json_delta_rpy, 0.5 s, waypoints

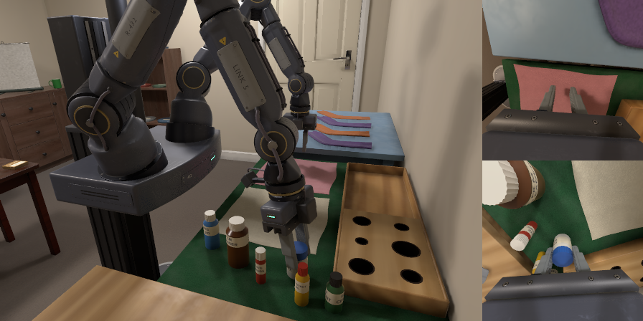R 489 -237 45, 20 -6 -98, 31 95 0, 37. L 392 324 58, 0 0 -100, 100 -2 0, 28. Base. Camera 559 -694 418, -33 87 -37, 94 34 -4

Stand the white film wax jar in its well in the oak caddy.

{"right": {"position": {"x": 18.9, "y": 2.6, "z": 52.5}, "rotation": {"roll": 0.0, "pitch": 0.0, "yaw": 2.0}, "grip": 0.27}, "base": {"forward": -0.1, "left": -0.1, "turn_left": 0.0}}
